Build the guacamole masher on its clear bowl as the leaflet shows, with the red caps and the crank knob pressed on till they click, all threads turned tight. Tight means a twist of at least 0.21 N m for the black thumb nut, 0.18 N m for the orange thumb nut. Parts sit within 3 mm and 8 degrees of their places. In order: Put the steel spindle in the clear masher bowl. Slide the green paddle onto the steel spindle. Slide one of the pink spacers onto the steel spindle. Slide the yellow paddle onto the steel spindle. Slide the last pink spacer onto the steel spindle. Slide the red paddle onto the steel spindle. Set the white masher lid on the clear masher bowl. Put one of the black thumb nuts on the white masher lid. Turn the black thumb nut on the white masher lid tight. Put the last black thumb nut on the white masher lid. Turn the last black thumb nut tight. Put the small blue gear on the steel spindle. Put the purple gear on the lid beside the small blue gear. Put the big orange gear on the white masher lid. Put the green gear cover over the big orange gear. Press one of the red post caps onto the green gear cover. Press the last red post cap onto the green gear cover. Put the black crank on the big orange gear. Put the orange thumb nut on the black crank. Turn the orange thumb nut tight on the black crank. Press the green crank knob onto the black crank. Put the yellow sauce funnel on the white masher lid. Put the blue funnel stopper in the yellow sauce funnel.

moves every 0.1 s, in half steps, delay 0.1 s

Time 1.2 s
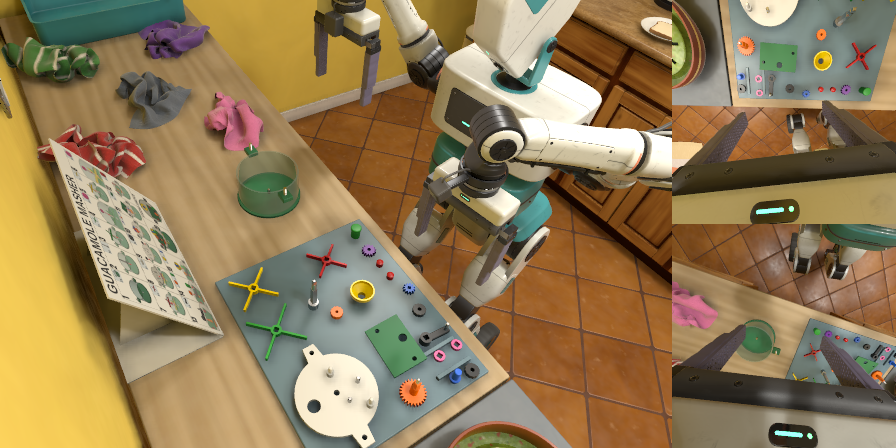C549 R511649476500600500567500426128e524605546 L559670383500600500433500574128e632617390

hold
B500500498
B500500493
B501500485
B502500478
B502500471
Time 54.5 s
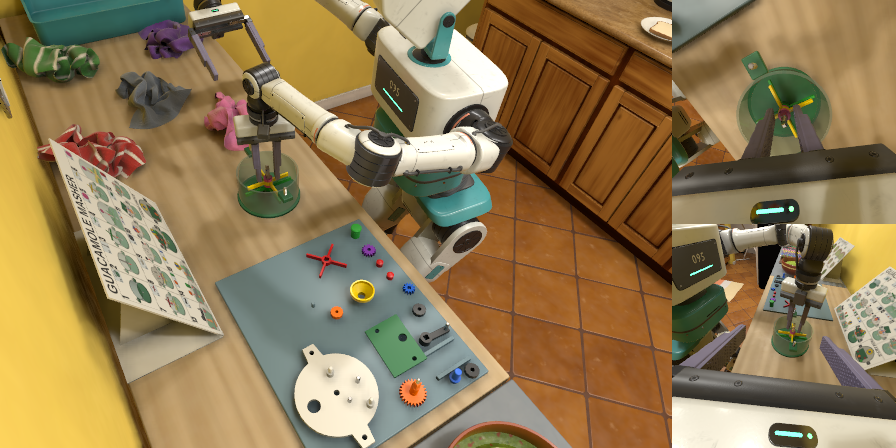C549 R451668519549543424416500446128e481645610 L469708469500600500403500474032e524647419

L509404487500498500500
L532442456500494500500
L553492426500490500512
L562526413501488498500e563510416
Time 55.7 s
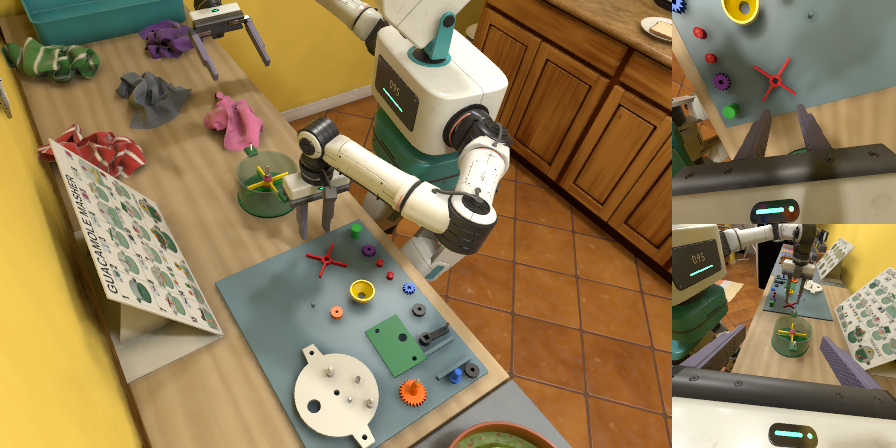C549 R451668519549543424416500446128e481645610 L500713425499600501410500456044e561652386

L530538460498494499500
L516524479
hold
hold
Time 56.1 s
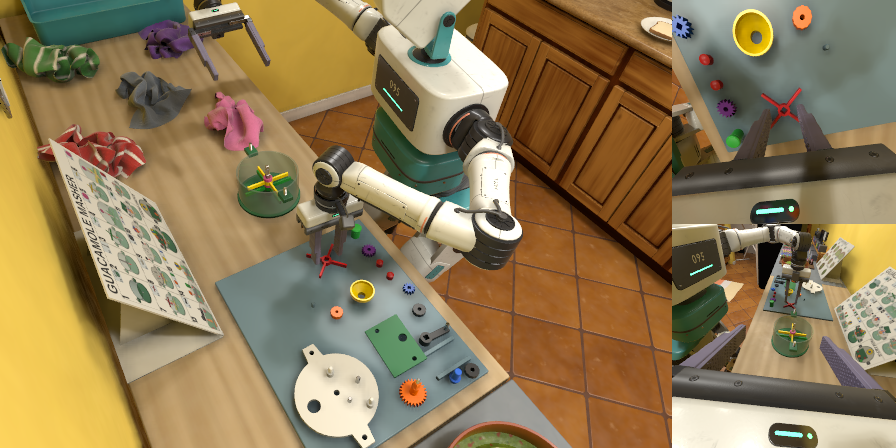C549 R451668519549543424416500446128e481645610 L506719417499600500412500452044e572656382

hold
hold
L500518500
L499534502501500498460
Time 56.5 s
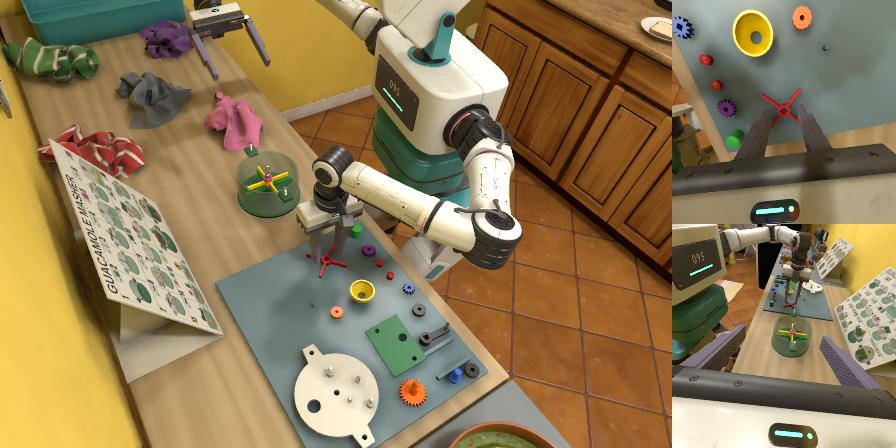C549 R451668519549543424416500446128e481645610 L506720417499600500412499452044e572656382

L500526500501500498460
L498508499500500500460
hold
hold
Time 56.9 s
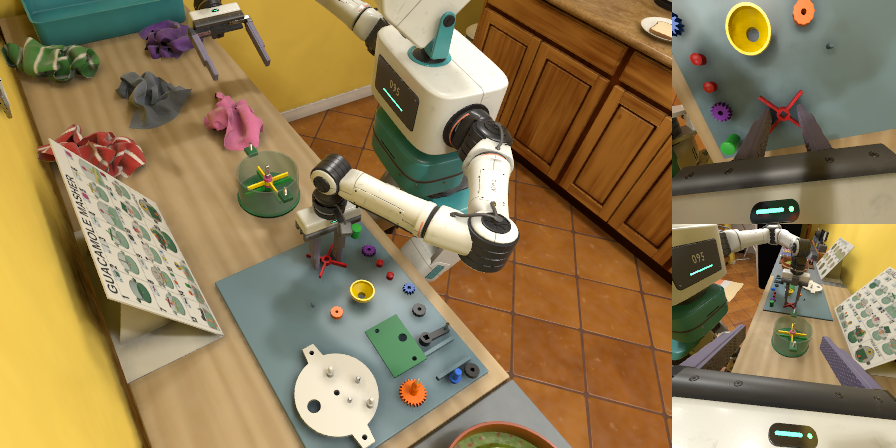C549 R451668519549543424416500446128e481645610 L506724417500600500412500452041e572658382

L500500500500500500469
hold
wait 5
L499466502
L496430507500502500500
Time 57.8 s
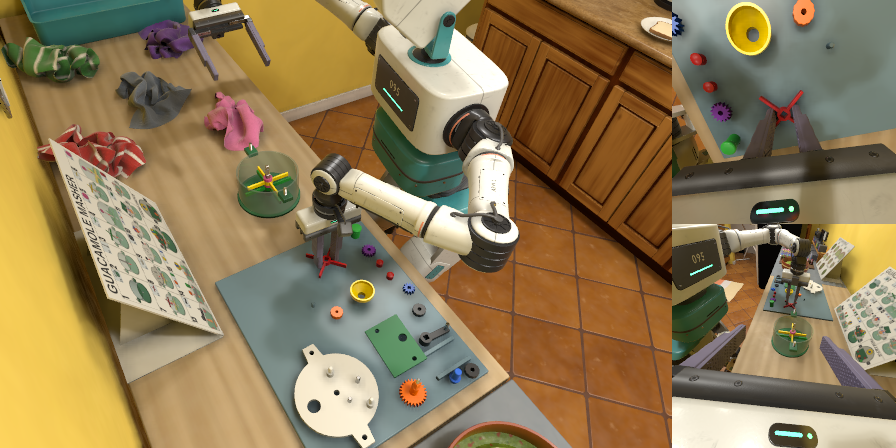C549 R451668519549543424416500446128e481645610 L506724417500600500412500452029e572658382

L482416526500510500500
L465420549500520500500
L450432569500526500500e427456536
L444446581500530500500e417458546
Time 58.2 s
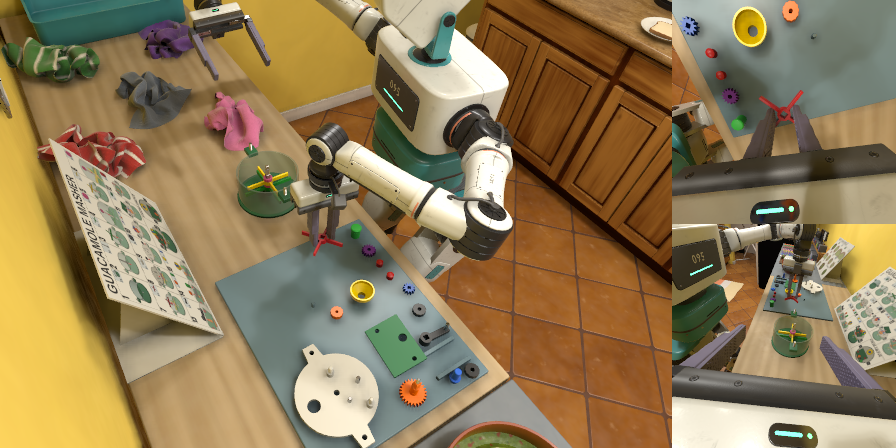C549 R451668519549543424416500446128e481645610 L502708423500600500409500459029e565651385

L441456586500534500500e416466553
L438460587500534500500e417474558
L438462587502534501500e422474565
L438462587501534503500
